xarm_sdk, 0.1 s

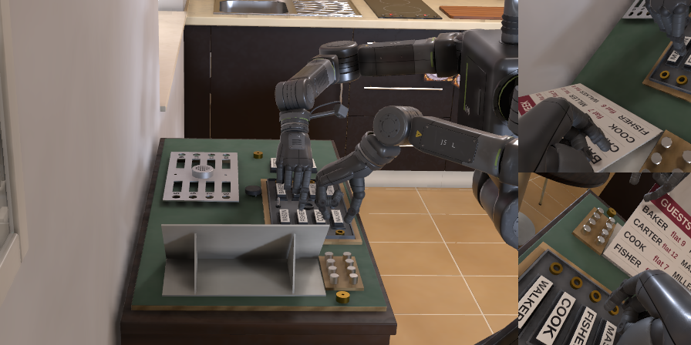R 449 53 75, 1 0 -100, 0 100 0, 44, tips 15 7 124, 15 87 125, 6 44 74, -10 40 66, -21 39 59. L 402 301 145, 0 0 -100, -91 41 0, 14, tips 15 -26 124, 15 -68 125, 7 -43 74, -10 -40 66, -21 -39 59. Base. Camera 607 1761 804, -4 -93 -37, -100 3 3
right.set_servo_cartesian([449.4, 53.3, 75.1, 179.8, 0.6, 179.7])
right.set_gripper_position(386)
right.move_thumb(14.7, 6.6, 124.2)
right.move_index(14.9, 86.7, 125.4)
right.move_middle(6.4, 43.6, 73.7)
right.move_ring(-9.8, 40.2, 65.5)
right.move_little(-21.4, 39.4, 58.9)
left.set_servo_cartesian([401.6, 301.5, 145.0, 180.0, 0.1, -114.4])
left.set_gripper_position(127)
left.move_thumb(14.9, -26.3, 123.8)
left.move_index(15.4, -68.1, 125.4)
left.move_middle(6.5, -43.3, 74.3)
left.move_ring(-9.8, -40.4, 66.0)
left.move_little(-21.3, -39.2, 59.4)
base.move(0.0, 0.0, 0.0)

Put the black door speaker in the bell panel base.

right.set_servo_cartesian([479.2, 6.1, 87.1, 180.3, 0.5, 180.2])
right.set_gripper_position(344)
right.move_thumb(14.7, 11.6, 124.2)
right.move_index(14.9, 81.7, 125.4)
right.move_middle(6.4, 43.6, 72.7)
right.move_ring(-9.8, 40.2, 64.5)
right.move_little(-20.4, 39.3, 58.9)
left.set_servo_cartesian([401.4, 301.1, 145.1, 179.9, 0.2, -114.4])
left.set_gripper_position(130)
left.move_thumb(15.0, -26.7, 123.8)
left.move_index(15.3, -68.3, 125.3)
left.move_middle(6.5, -43.4, 74.0)
left.move_ring(-9.8, -40.4, 65.8)
left.move_little(-20.7, -39.1, 58.8)
base.move(0.1, 0.0, 0.0)
